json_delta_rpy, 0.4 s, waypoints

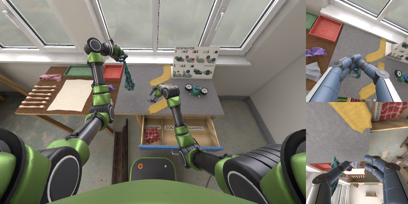R 576 19 932, 10 56 -82, -99 8 -7, 34, tips 0 -26 145, 12 25 147, -12 25 147. L 771 211 1119, 58 -11 -81, 13 -97 22, 0, tips 0 3 144, 12 2 146, -12 -3 147. Base. Head 0 57. Camera 105 1 1601, 54 0 -84, 0 -100 0

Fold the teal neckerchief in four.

{"right": {"position": {"x": -0.1, "y": 0.0, "z": 0.0}, "thumb": {"thumb_x": 0.0, "thumb_y": -0.6, "thumb_z": 0.0}, "index": {"index_x": 0.0, "index_y": 0.6, "index_z": 0.0}, "middle": {"middle_x": 0.0, "middle_y": 0.8, "middle_z": 0.2}}, "left": {"position": {"x": 24.8, "y": -3.2, "z": 0.4}, "rotation": {"roll": 5.7, "pitch": -5.0, "yaw": -7.2}, "thumb": {"thumb_x": 0.0, "thumb_y": -23.4, "thumb_z": -14.6}, "index": {"index_x": 0.0, "index_y": 18.4, "index_z": -11.2}, "middle": {"middle_x": 0.0, "middle_y": 22.7, "middle_z": -13.3}}, "base": {"forward": 0.0, "left": 0.2, "turn_left": 0.0}}
